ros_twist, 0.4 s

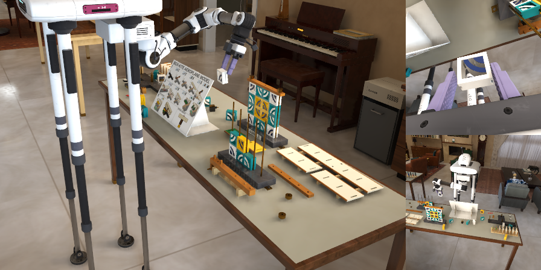R 498 -279 355, -36 4 -93, -11 -99 0, 53. Base. Camera -474 -1792 883, 45 79 -43, 87 -49 2

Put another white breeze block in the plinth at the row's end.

twist: {linear: {x: -0.030, y: -0.280, z: 0.002}, angular: {x: 0.00, y: 0.06, z: 0.08}}
gripper: {position: 0.044}
cmd_vel: {linear: {x: 0.000, y: 0.000}, angular: {z: 0.000}}
